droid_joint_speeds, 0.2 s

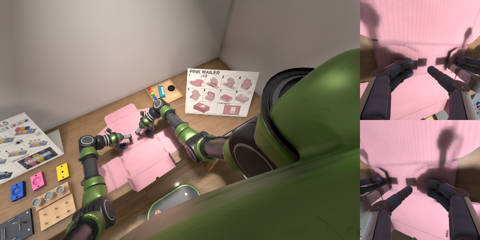R joints -2 17 61 62 -84 79, 549 -52 31, -1 37 -93, 4 -93 -37, 28, tips 0 -24 145, 12 21 145, -12 21 145. L joints -2 14 65 63 -81 82, 545 57 33, 2 -37 -93, 4 -93 37, 27, tips 0 24 145, 12 -20 145, -12 -21 145. Torso joints 726. Base. Camera 87 -34 915, 42 -26 -87, -52 -85 0

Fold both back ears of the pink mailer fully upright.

[0.10, -0.15, 0.53, -0.04, -0.26, 0.29, 0.75, 0.000, 0.000, 0.000, 0.000, 0.004, 0.004, 0.000, 0.000, 0.000, 0.10, -0.13, 0.49, -0.05, -0.25, 0.27, 0.75, 0.000, 0.000, 0.000, 0.000, 0.000, 0.000, 0.000, 0.000, 0.000, 0.000, 0.000, 0.000, 0.00]
